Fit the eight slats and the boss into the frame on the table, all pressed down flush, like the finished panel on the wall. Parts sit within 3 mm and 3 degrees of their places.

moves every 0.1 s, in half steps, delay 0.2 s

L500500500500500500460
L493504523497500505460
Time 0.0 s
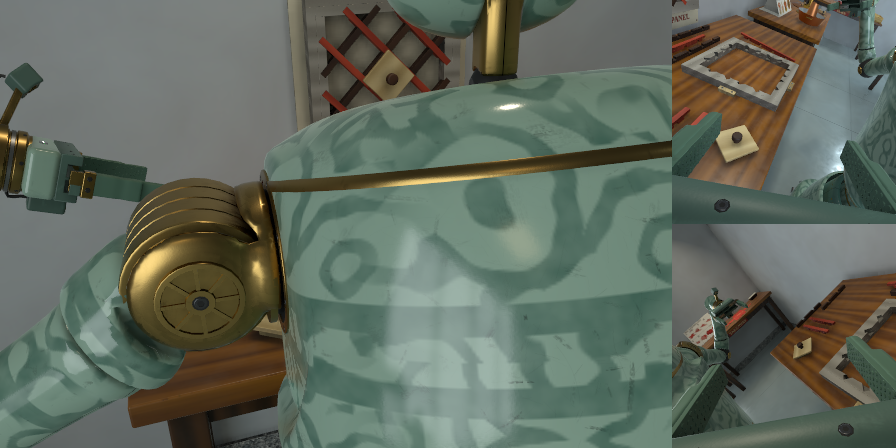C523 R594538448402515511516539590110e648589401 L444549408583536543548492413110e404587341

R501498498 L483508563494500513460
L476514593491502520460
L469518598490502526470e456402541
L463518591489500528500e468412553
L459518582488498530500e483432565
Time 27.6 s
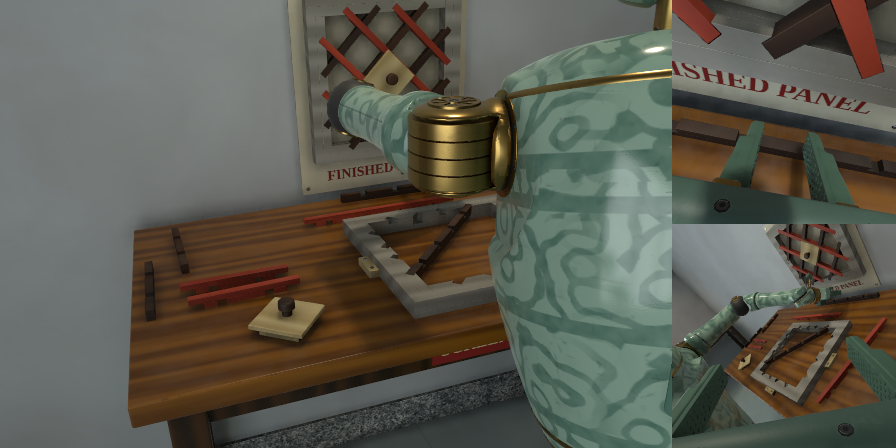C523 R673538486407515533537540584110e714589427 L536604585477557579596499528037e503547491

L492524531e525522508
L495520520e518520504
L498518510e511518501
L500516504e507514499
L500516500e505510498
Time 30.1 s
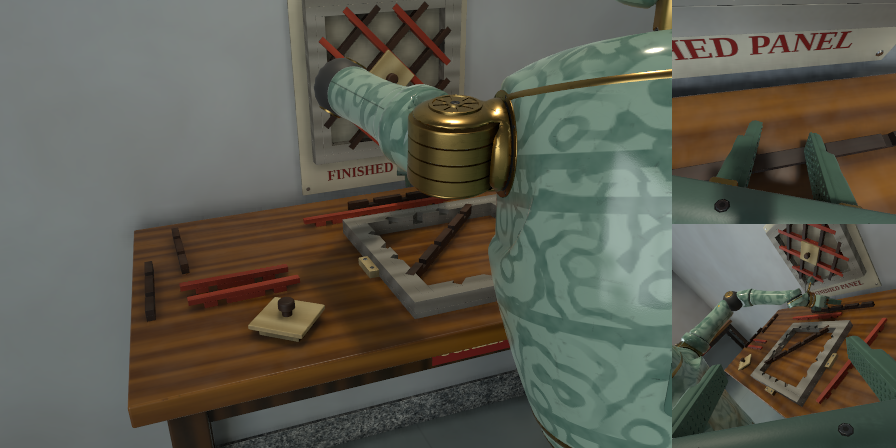C523 R673538486407515533537539584110e714589427 L540609577508572569598505483040e496536488

L500478487481558517500
L497482483482558520500
L493484481483558521500
L492482480487558523500
L488484479490558526500
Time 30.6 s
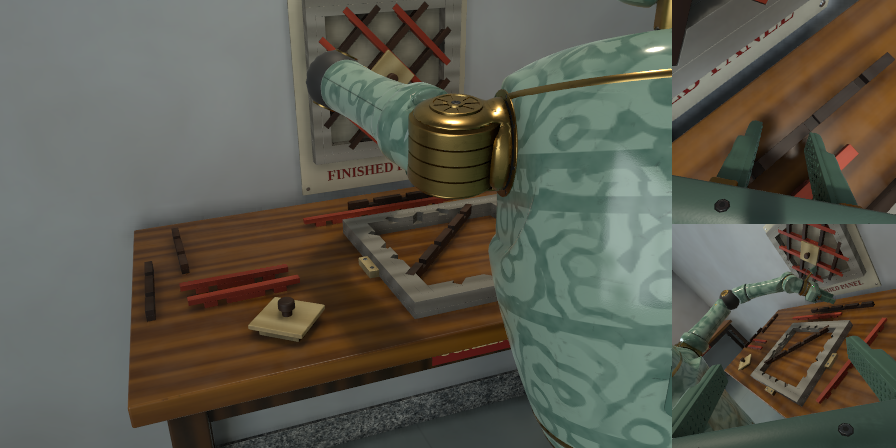C523 R673538486407515533537540584110e714589427 L539604575525585546576512436040e495535488

L485484480492558527500
L486488482495550524500
L486492487498540519500
L491496491499524511500
hold
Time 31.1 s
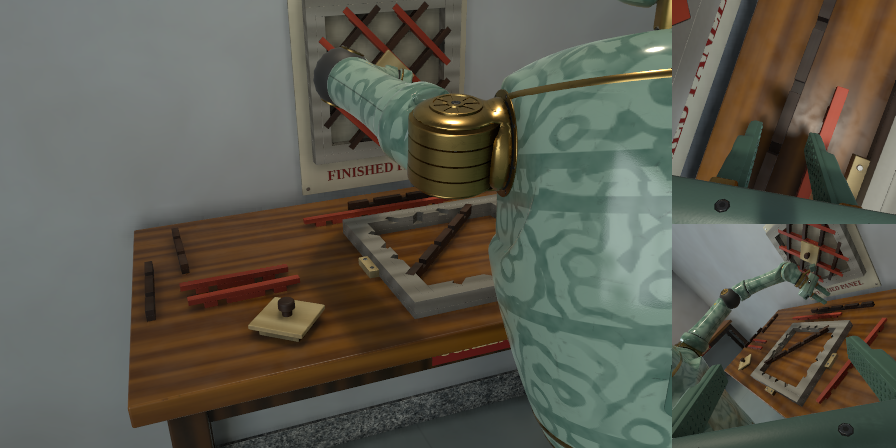C523 R673538486407515533537539584110e714589427 L536600570523593528534519408040e498534489

hold
hold
L511518505500500500490
L521540512500498500500
L525560518
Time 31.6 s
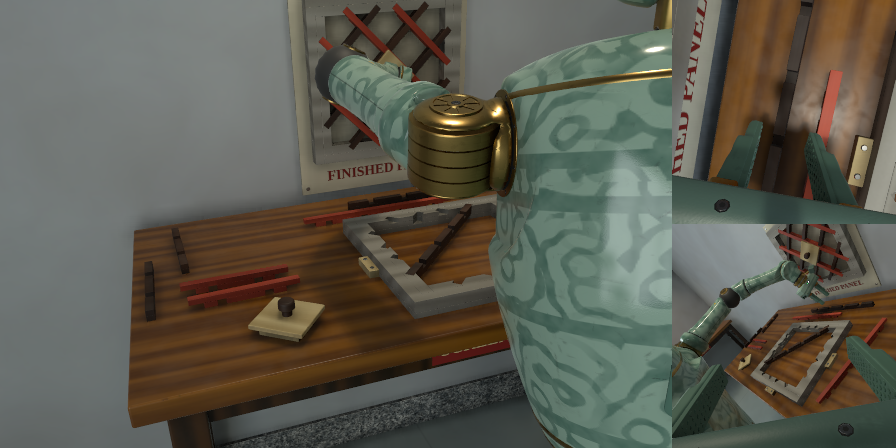C523 R673538486407515533537539584110e714589427 L536601570522594526527520406031e499534489

L519564520500498500500
L509558513
L503542508
L498522504
hold
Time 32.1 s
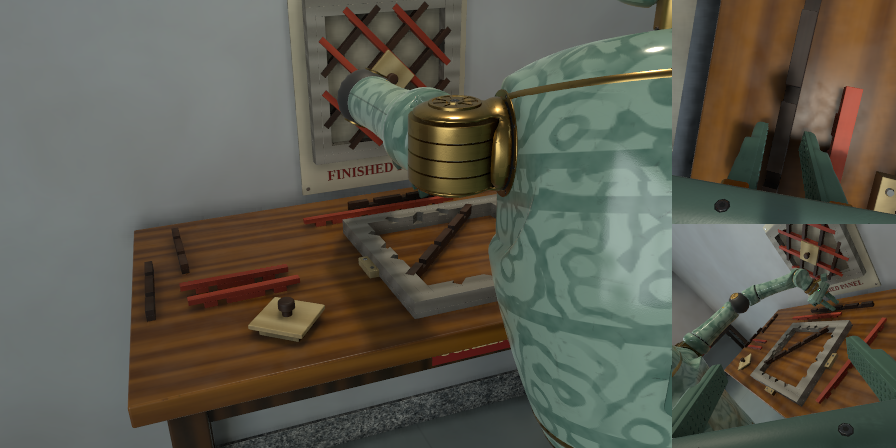C523 R673538486407515533537539584110e714589427 L540616574522594525528519406030e507545493

hold
L500498500500500500470
L500500500
hold
hold
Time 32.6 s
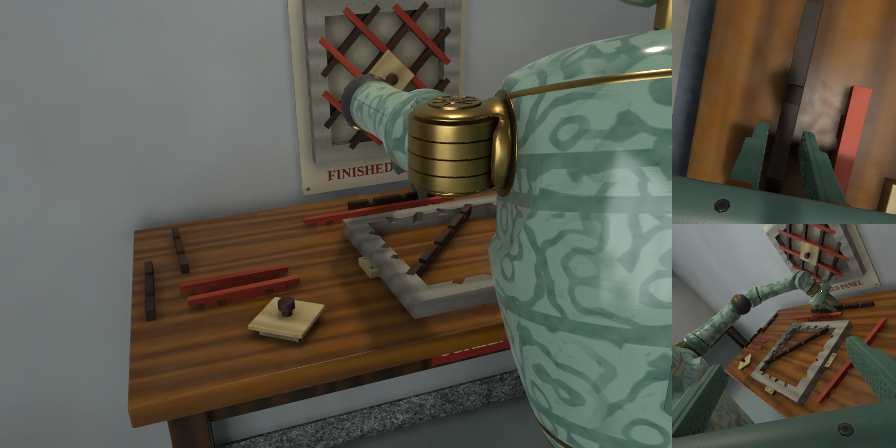C523 R673538486407515533537539584110e714589427 L540617574522594526528519406013e508546493

hold
hold
L502472492
L505444480500498500500
L510422465498492499500
L514422447496486498500
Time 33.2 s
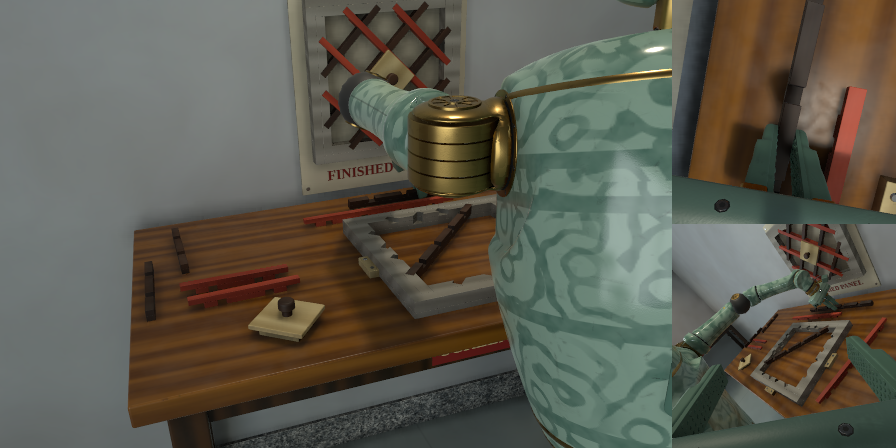C523 R673538487407515533537540584110e714589427 L540611573522594526529519406013e505541492

L518444424495478497500
L520472406493474497500e454438467
L524492394491470496500
L526500393489468495500
L526504393491468496500
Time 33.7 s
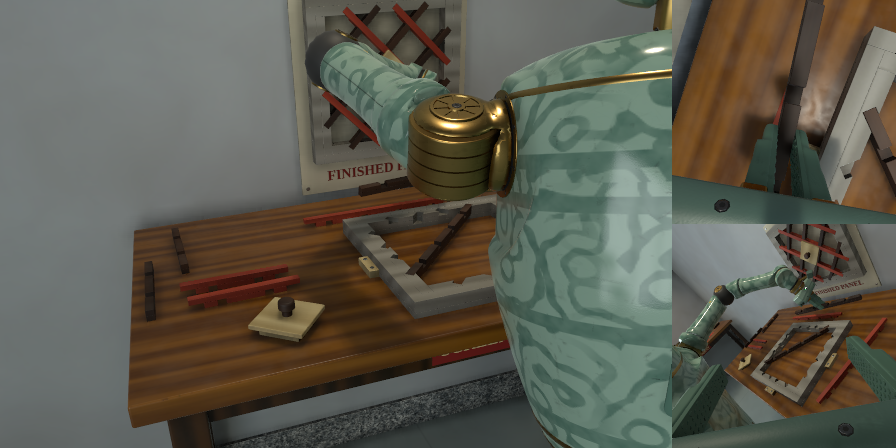C523 R673538486407515533537540584110e714589428 L545600553518595526547515413013e493525484

L526504393491470496500
L527506391492470494500e475486477
L526506393492470494500e475498484
L526504395493468492500e478502485
L526506395493468492500
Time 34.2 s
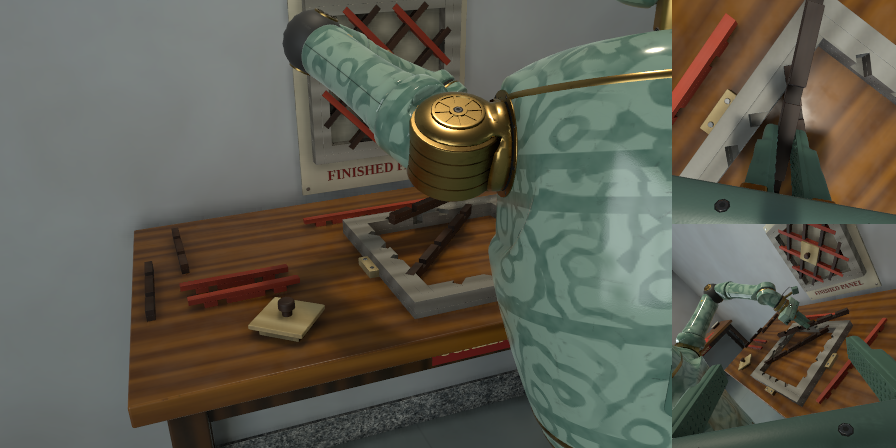C523 R673538486407515533537539584110e714589427 L552601525516596524570506429013e486519478

L526504395494470493500
L525504397494470493500
L521502415495476496500
L517504437495482496500
L510502465497490496500
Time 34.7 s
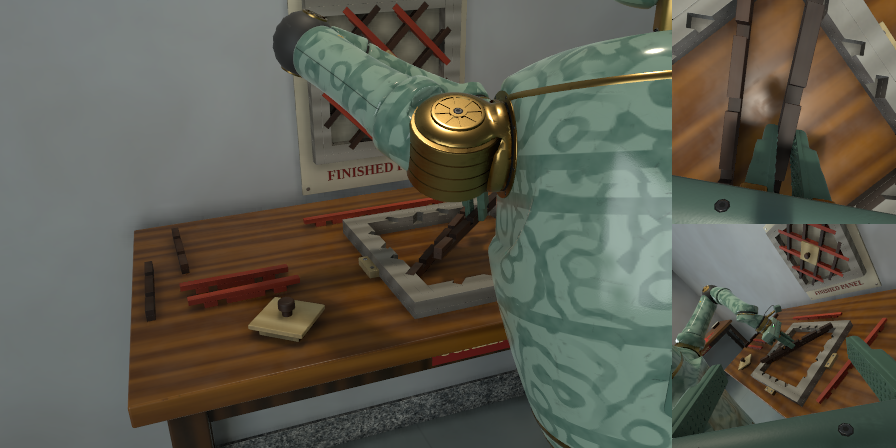C523 R673538486407515533537539584110e714589428 L557603499515596524586499450013e484520477

hold
hold
hold
hold
L497512496496500503500
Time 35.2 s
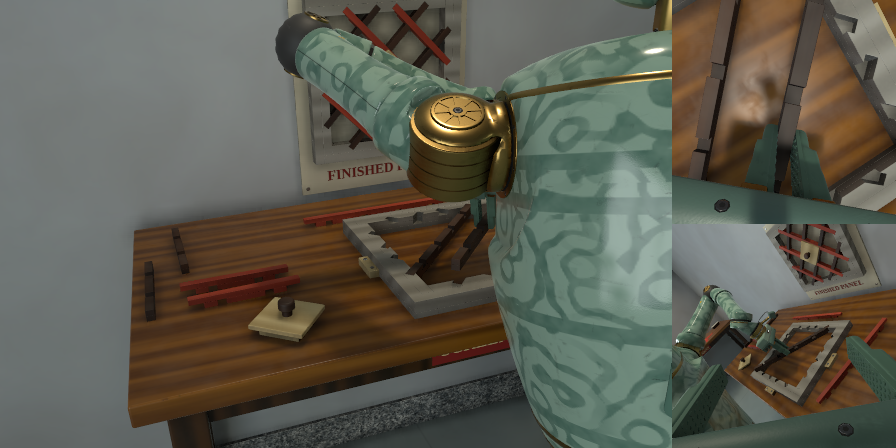C523 R673538486407515533537539584110e714589428 L559603495515596524589497454013e485520477

L494524495495500506500e515502511
L494530495496500505500
L499526497
L501516498
L504506502500502500500
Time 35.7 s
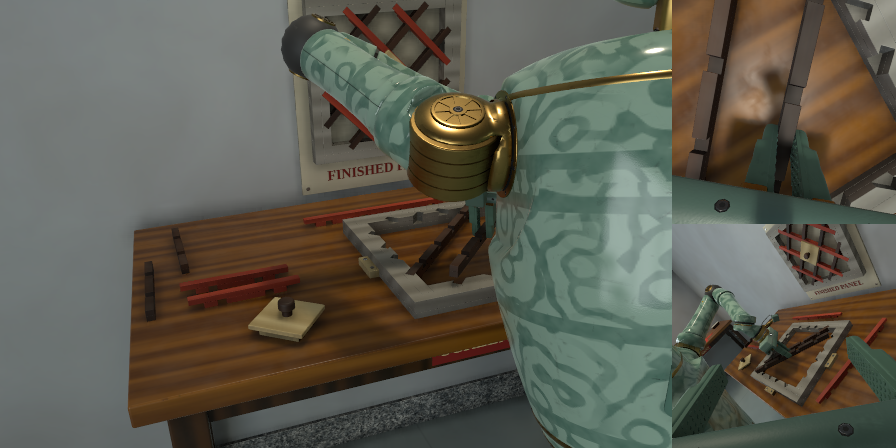C523 R673538486407515533537539584110e714589428 L558609494513597521589498454013e487522480

L508502511
L512502517
L507504512503500499500
L502506505504500497500
L500506500504500497500
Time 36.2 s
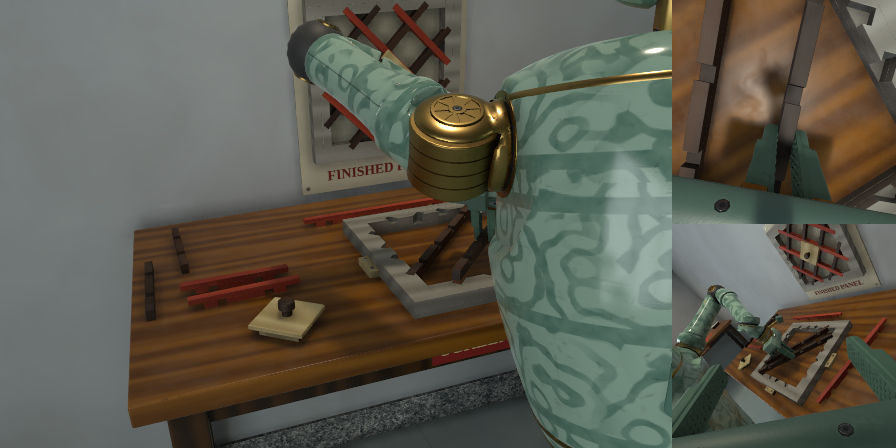C523 R673538486407515533537539584110e714589428 L560610497513597521588499453013e489523481

L502506501503498499500
L503506499503498499500
L503504499
L501506498
L498510499503500499500
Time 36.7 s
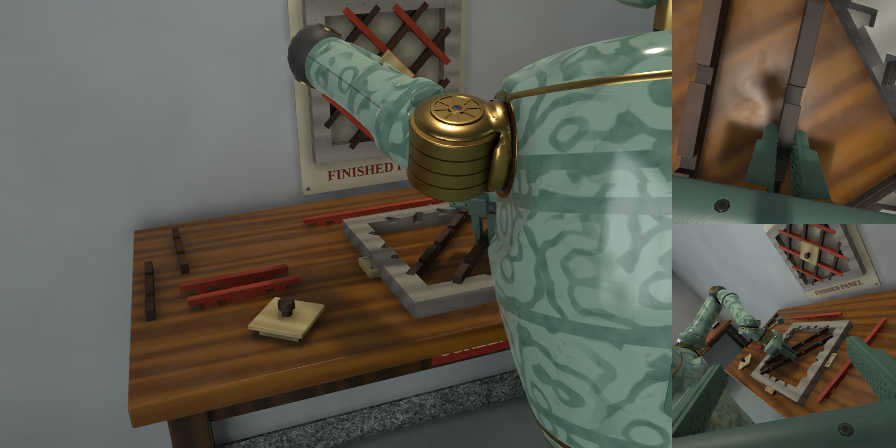C523 R673538486407515533537539584110e714589428 L560612497514596523589498454013e488525482

L498516499
L498516499
L501510498
hold
hold
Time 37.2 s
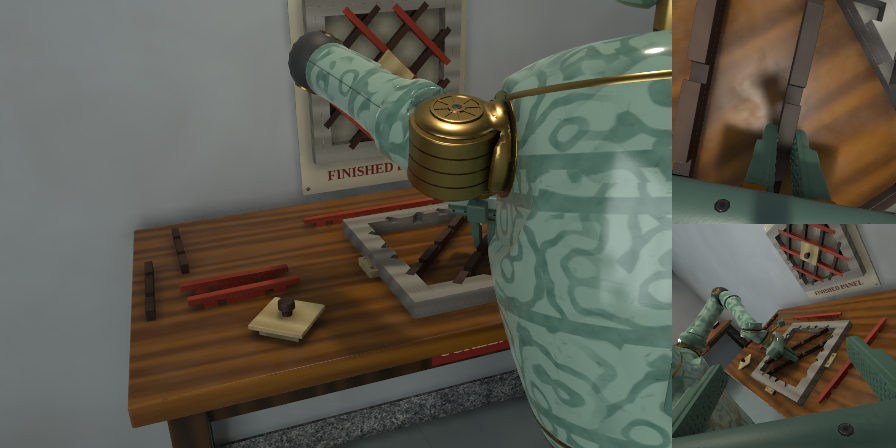C523 R673538486407515533537539584110e714589428 L560615497514596525589499454013e489527483

L500504500498500499527
hold
L500504500
hold
L498494499
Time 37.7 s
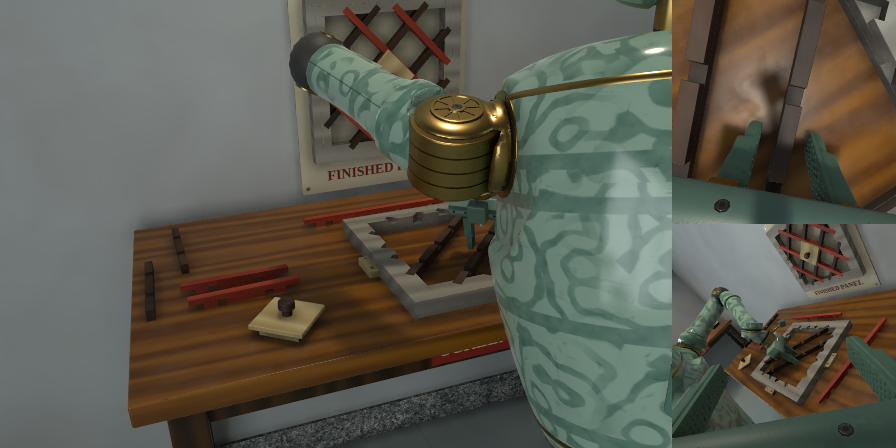C523 R673538486407515533537540584110e714589428 L560616497514596524589498454040e489528483

L496466503501494498500
L488438507503490499500e485456475
L462428511502486501500
L432440512502484501500
L406464515500484500500e414504424
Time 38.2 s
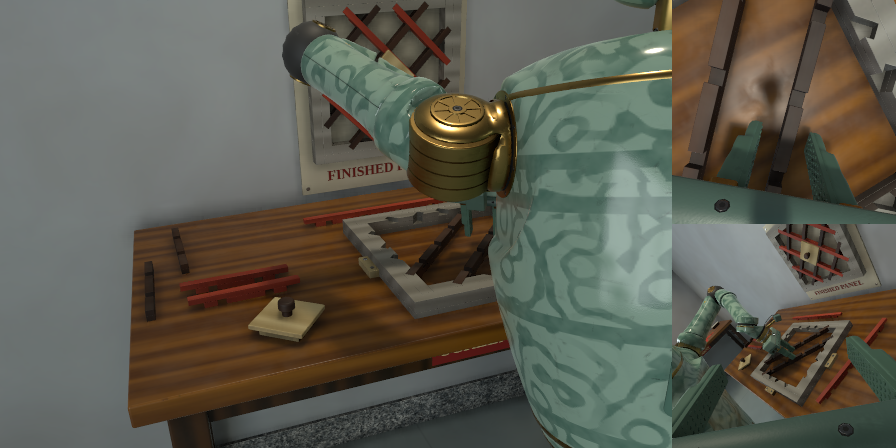C523 R673538486407515533537539584110e714589428 L556605498513596526591499460040e484521477

L396486515500484500500e408536419
L391498515500484500500e412556414
L390500512502484501500e424560409
L389500514502484501500e436554406
L389500514502482501500e450550410
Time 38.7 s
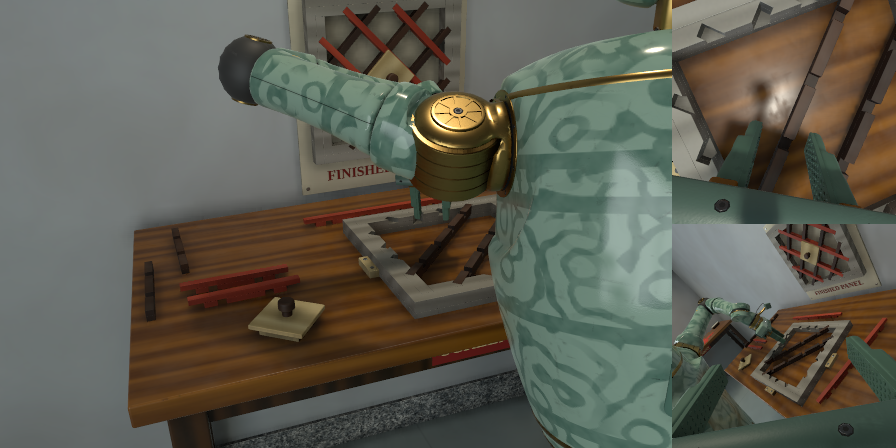C523 R673538486407515533537540584110e714589428 L530601502510595528596498473040e462529456

L388500511501482503500e462546416
L387502510501482503500
L387500510501482503500
L387500509501482503500
L388500507501484503500
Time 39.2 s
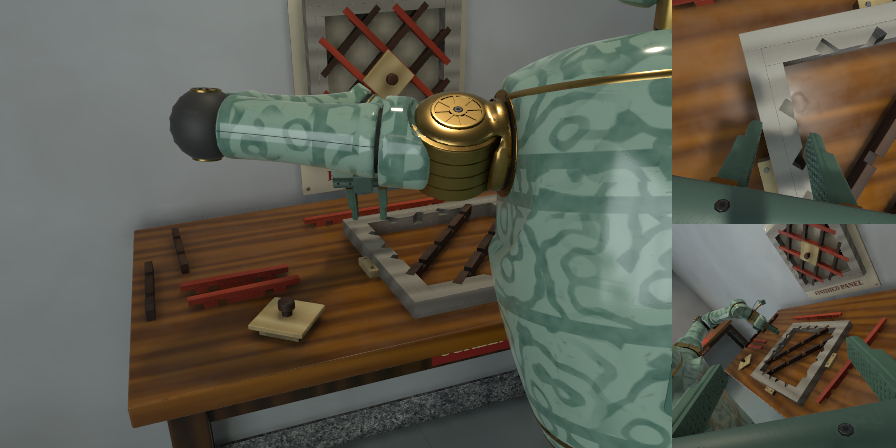C523 R673538486407515533537539584110e714589427 L501601506506595530599498488040e452541434

L387500506502484501500
L387500504502482501500
L388500502501480503500
L387500500501480503500
L387500500501482503500e502514477
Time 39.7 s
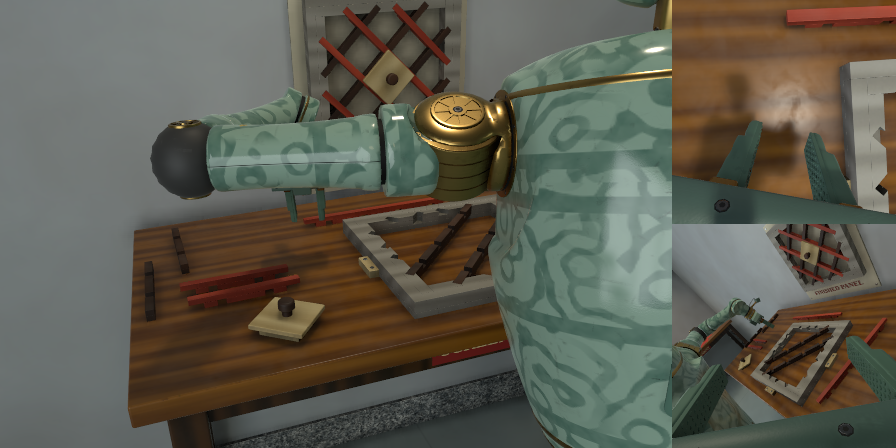C523 R673538486407515533537539584110e714589427 L473600507501595532600498504040e451547420

L387500500503482504500e502514486
L388500498503482504500e500510491
L389498496501482503500e500502496
L387498495501482503500e500498504
L387498495501482503500
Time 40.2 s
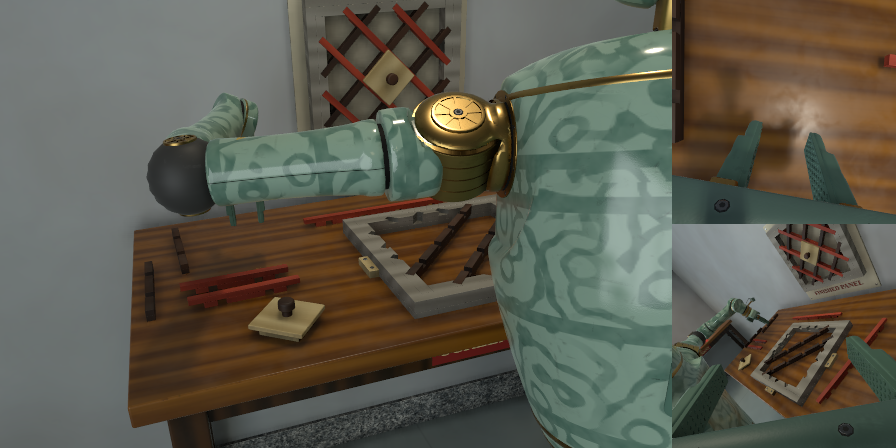C523 R673538486407515533537539584110e714589428 L444600507495594533598499520040e451550416

L390498494501482503500
L405500495501482503500
L427498496501486503500
L457498497
hold
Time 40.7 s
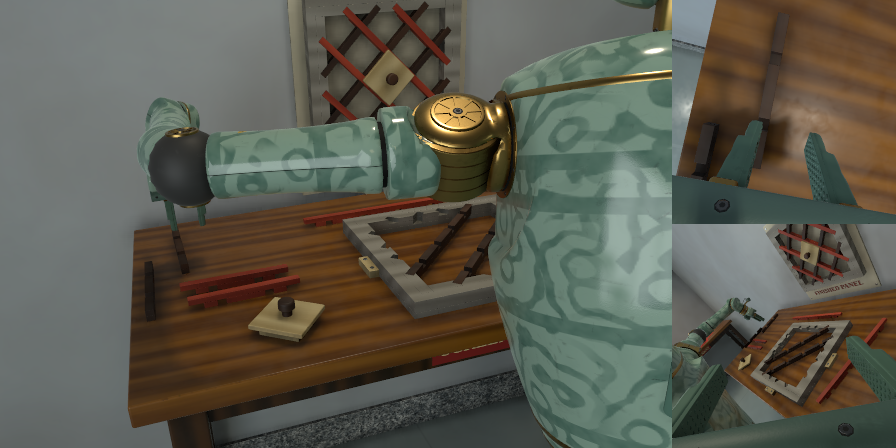C523 R673538486407515533537539584110e714589428 L419601506490594532594499534040e450547420

hold
hold
hold
L495520511
L490542522
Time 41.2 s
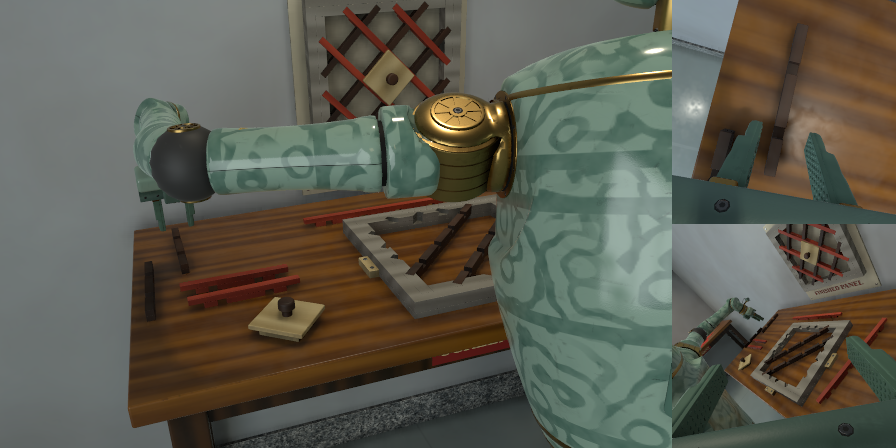C523 R673538486407515533537539584110e714589428 L416600506489594532594499535040e451547421

L488558530
L487562532502500501500
L490556526
L491542520
L495522511
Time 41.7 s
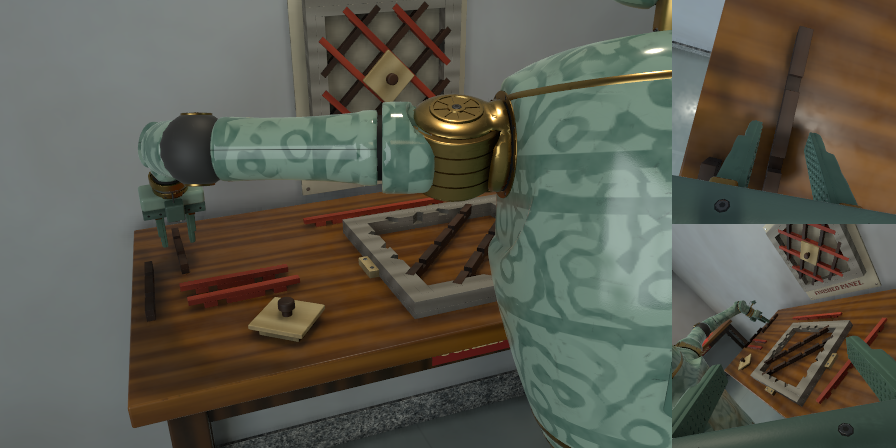C523 R673538486407515533537539584110e714589428 L414614513489594532594499535040e452545432

hold
hold
L501498498500500500460
hold
L500500500
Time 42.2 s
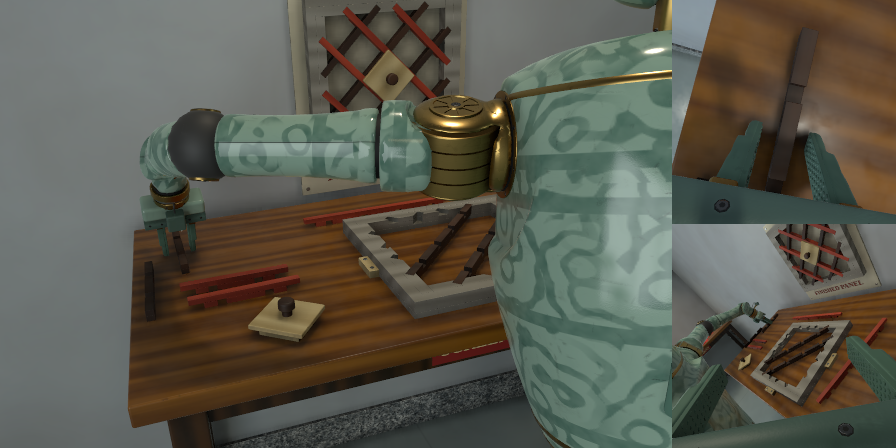C523 R673538486407515533537539584110e714589428 L413617514489594533594499535036e452545435

hold
hold
hold
L501470498
L504438500500502500500
L527416499500508500500
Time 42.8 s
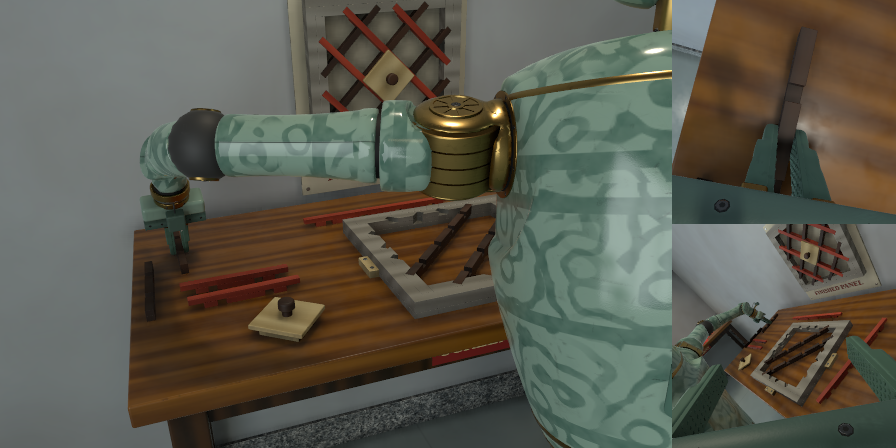C523 R673538486407515533537540584110e714589428 L413615514489594533594499535013e452545434

L554420499500512500500
L582448499500518500500
L604480501500522500500
L615498499500526500500
L620504499499526497500
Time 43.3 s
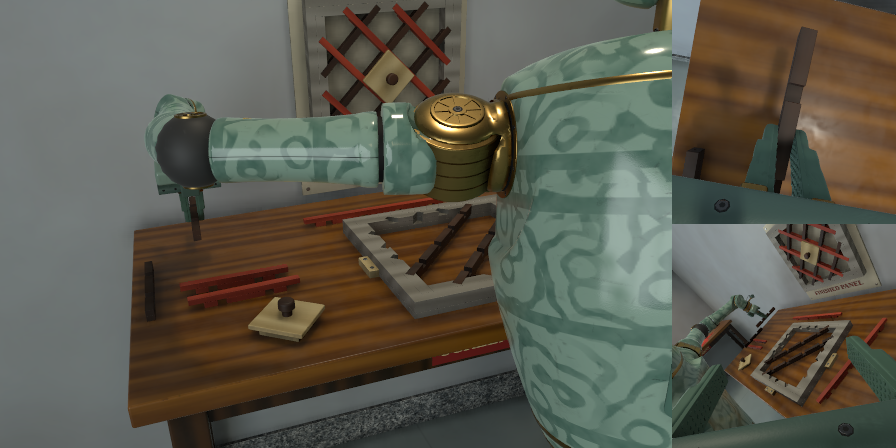C523 R673538486407515533537539584110e714589428 L429600514492594534597500523013e451545425

L620506499499526497500
L620506499499526497500
L618504498501526498500
L618504498501526498500
L620506499498526499500
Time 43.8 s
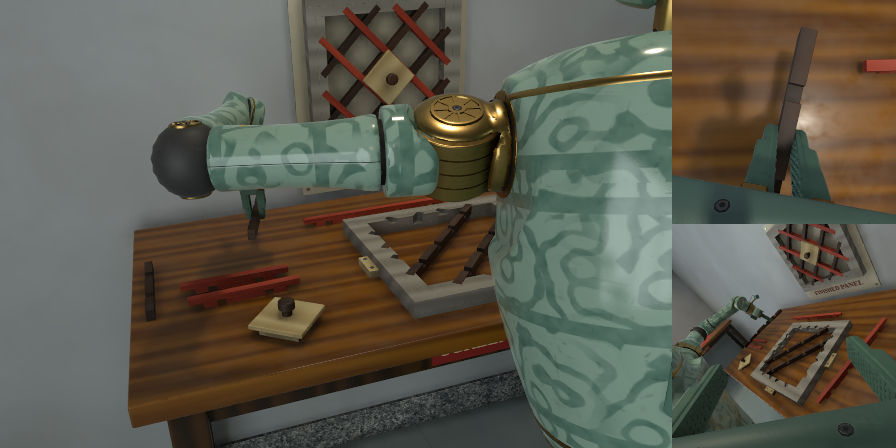C523 R673538486407515533537539584110e714589428 L459601514500594535600500500013e451546423

L620506499498526499500
L621506498499526497500
L619504497501526498500e505480546
L619504497501526498500e510474553
L616504498500524500500
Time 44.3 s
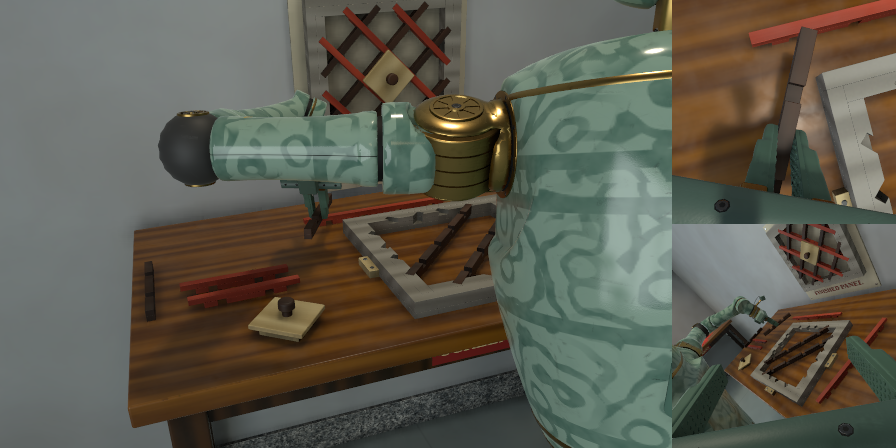C523 R673538486407515533537539584110e714589428 L490602513507594534597500477013e452543431

L616506498498524499500
L614504499499524497500
L595504496499522497500
L572502497501516498500
L540500499501510498500
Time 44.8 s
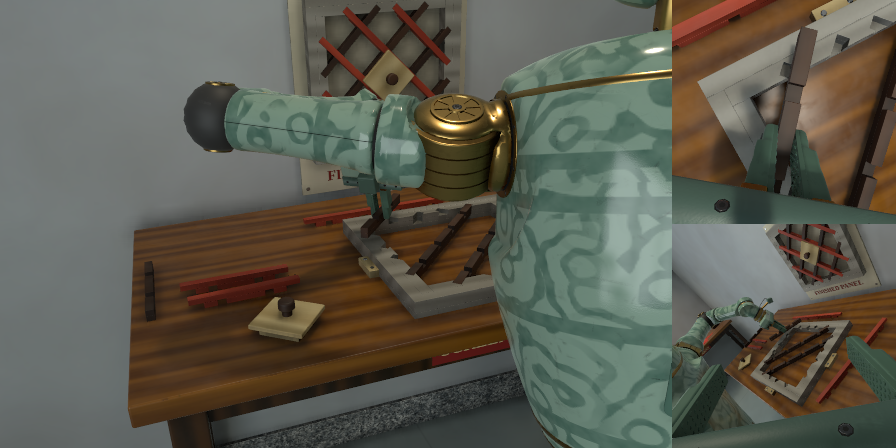C523 R673538486407515533537539584110e714589428 L518604513514594531591500458013e457538448

hold
hold
hold
L502510496494498504500
L502522492488498507500
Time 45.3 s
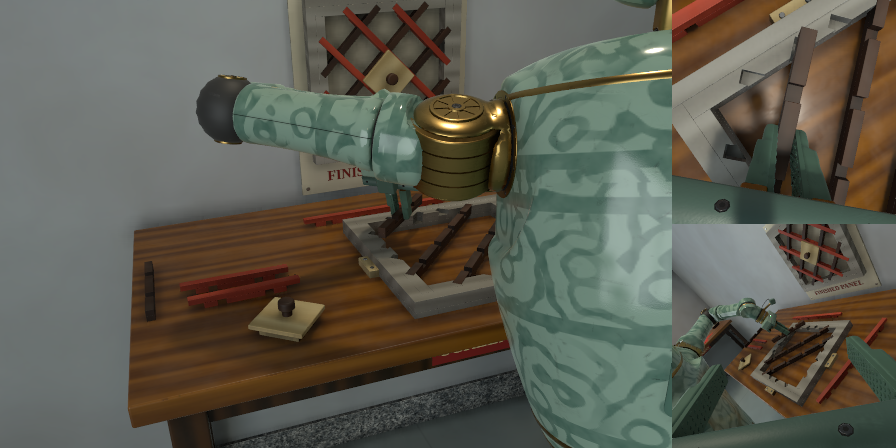C523 R673538486407515533537539584110e714589428 L523604513516594531589500454013e459537452

L501528494488500506500
L499526497495500502500
L497518501499496502500
L498508504502494501500
L504502511
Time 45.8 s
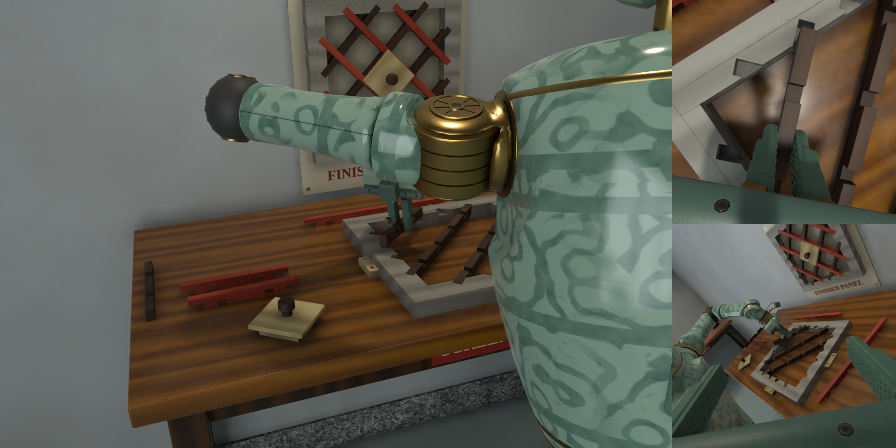C523 R673538486407515533537539584110e714589428 L523610512512596525589500455013e461538456

L508502517504498497500e509494513
L507504514505500498500e506496510
L504506506505502498500
L499506502504502497500
L497506501504504497500
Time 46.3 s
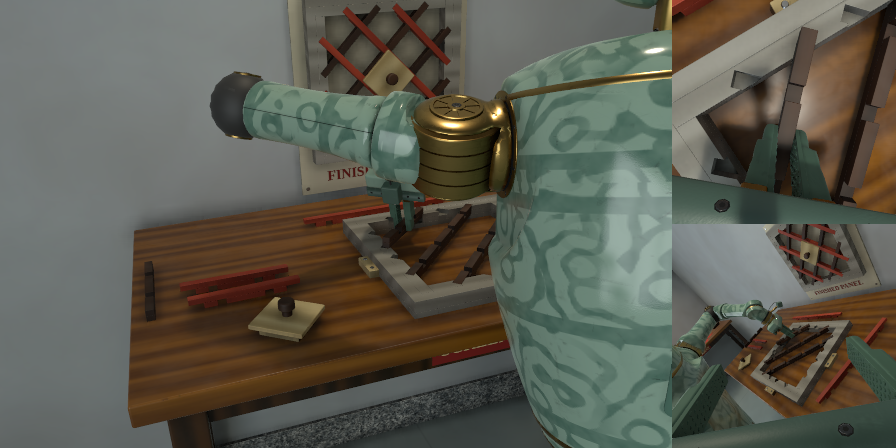C523 R673538486407515533537540584110e714589428 L524611515513595527590500456013e462538458

L497506501505504498500
L497506501
L498506499503500499500
L502510496504500497500
L502516496
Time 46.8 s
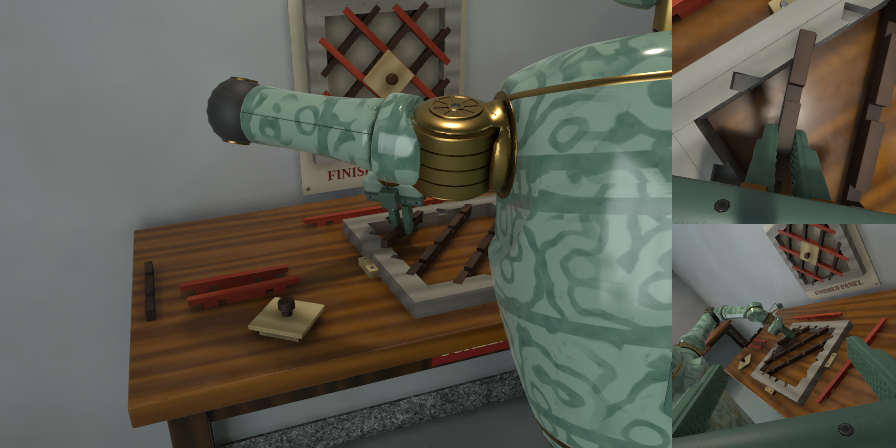C523 R673538486407515533537539584110e714589428 L524613515515594529589500454013e461539456

L501516498
hold
hold
hold
L499506497499498502527
hold
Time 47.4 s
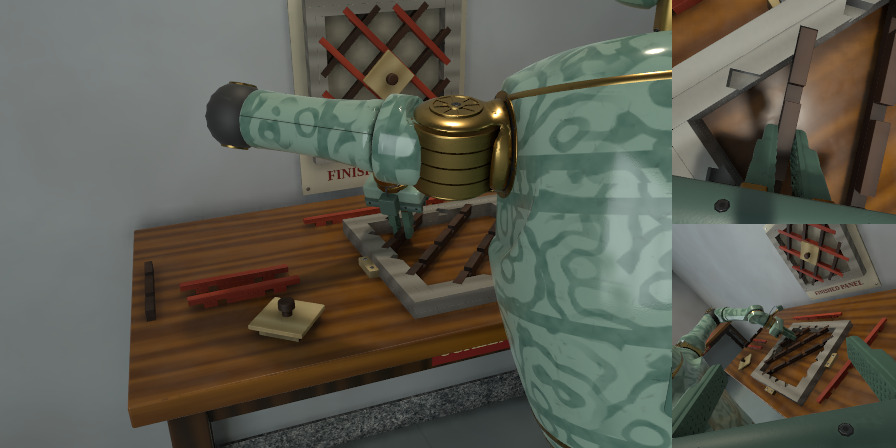C523 R673538486407515533537539584110e714589428 L524615515517594531589500454013e460541456

L500502500
hold
L500494500
L500466500498496499500
L495436497498490499500
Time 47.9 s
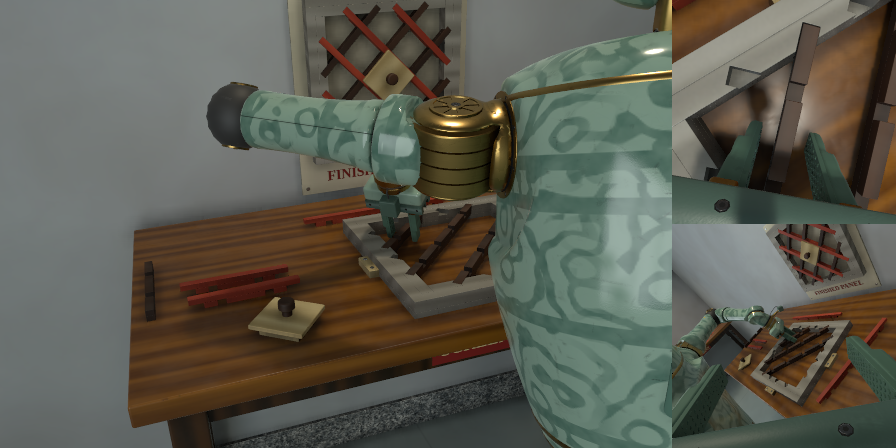C523 R673538486407515533537539584110e714589428 L524615515515594531589500455040e461541456

L469424485499484502500
L440434472499482502500
L415460460497482501500
L403484456498482499500
L398498454497482501500
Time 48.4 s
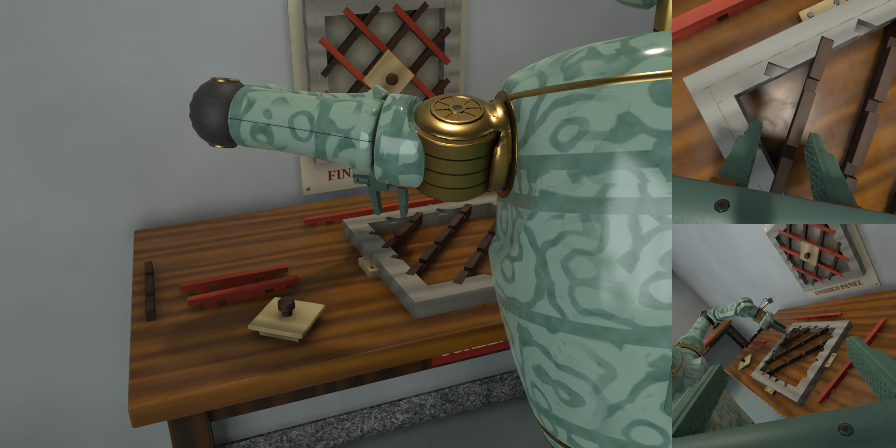C523 R673538486407515533537539584110e714589428 L513600510511594532594500467040e455539443

L397502451497482501500
L397502451497482501500
L396500453497482501500
L394500452497482501500e507540410
L396502453497482501500e511540421
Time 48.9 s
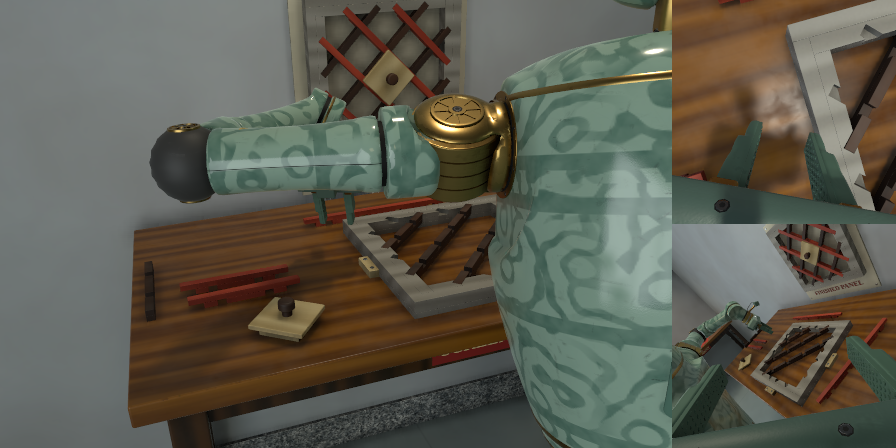C523 R673538486407515533537539584110e714589428 L487600498507595532598499482040e451549416

L397502451497482501500
L395502450496480503500
L395500450498480504500
L394500452499482502500e517516450
L394500452497482501500e514514460
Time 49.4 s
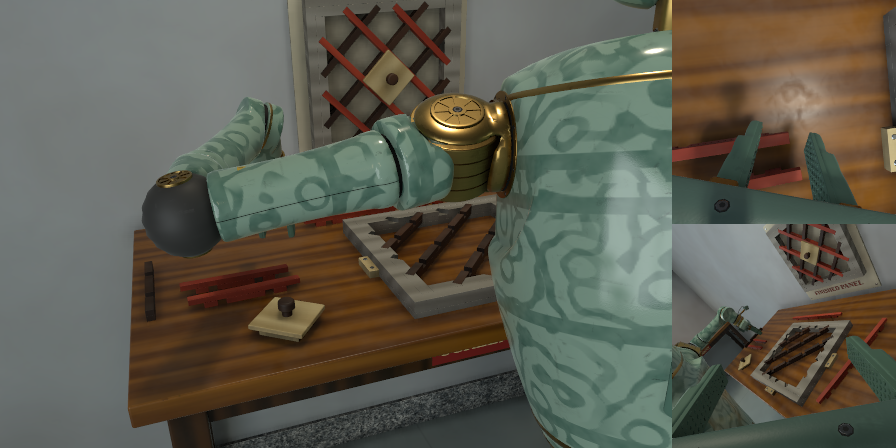C523 R673538486407515533537539584110e714589428 L460600486501595531600499498040e454556397

L394500452497482501500e511508472
L397502451497480501500e509502476
L397502451497480501500e506498483
L395500450496482503500e503494488
L397500451496482503500e500494496
